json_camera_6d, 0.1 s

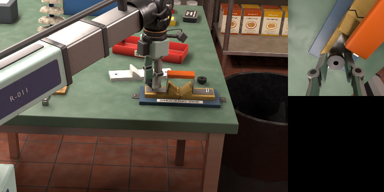R 24 -43 1373, -4 88 47, 56 40 -72, 28. Base. Camera 653, 4 -88 -46
{"arm": {"position": [0.024, -0.043, 1.373], "rotation": [0.826, -0.233, 0.512, 0.562, 0.404, -0.722], "gripper": 0.028}, "base": [0.000, 0.000, 0.000]}

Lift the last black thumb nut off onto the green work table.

{"arm": {"position": [0.024, -0.043, 1.374], "rotation": [0.793, -0.256, 0.552, 0.607, 0.391, -0.692], "gripper": 0.000}, "base": [0.000, 0.000, 0.000]}
